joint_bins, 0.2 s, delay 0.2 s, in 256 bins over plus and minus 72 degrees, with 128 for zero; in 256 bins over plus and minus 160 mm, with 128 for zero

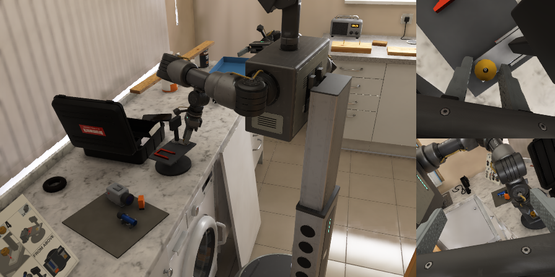R joints -3 58 35 135 -53 46 -90, 337 -277 1357, 14 99 -7, 97 -15 -17, 110. L joints 94 -9 -122 92 -74 -9 53, 502 45 1030, 26 24 -94, 67 -75 -1, 35. Torso joints 928. Base. Camera -428 1258 1927, 48 -72 -51, -85 -53 -5

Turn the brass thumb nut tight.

129 128 128 128 128 128 129 255 131 135 125 141 140 116 94 53 127 128 128 128
